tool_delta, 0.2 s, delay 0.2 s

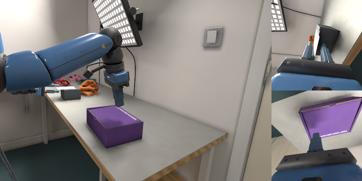R -49 165 554, 15 96 22, -56 -10 83, 0. L -516 236 1035, 82 7 57, -6 100 -5, 30. Base. Camera 311, 1 20 98, 100 -7 0

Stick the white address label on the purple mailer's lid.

R500500500500500500501 L500500500500500500470 B500500500
